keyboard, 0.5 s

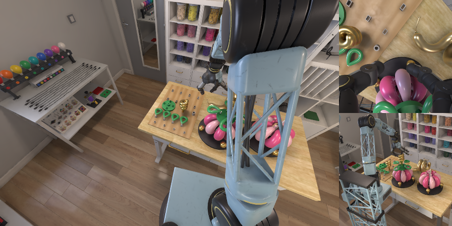R 256 597 642, 5 99 11, 97 -7 22, 40, tips 0 -33 175, 30 125 157, 0 31 178, -30 125 157. Base. Camera 848, 0 79 61, 100 0 0

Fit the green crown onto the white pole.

> a125 f46 w58 i2 q6 j2
